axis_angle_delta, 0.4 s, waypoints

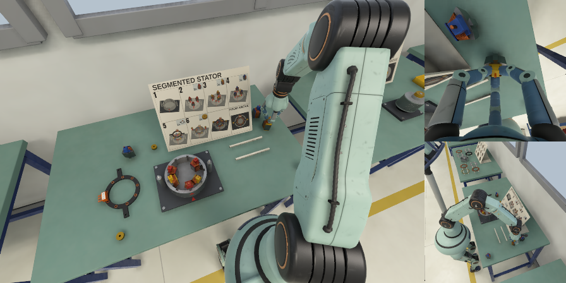R 474 -251 73, 0 -1 -100, -84 -54 0, 10, tips 0 -14 146, 12 8 147, -9 5 145. Base. Camera 36 186 698, 53 -18 -83, -32 -95 0

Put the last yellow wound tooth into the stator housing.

position: -0.6 6.7 6.3; gripper: 0.0; thumb: 0.0 1.3 -0.7; index: -1.6 -1.1 -1.0; middle: 1.3 -0.7 -0.8
base: -0.1 0.0 0.0
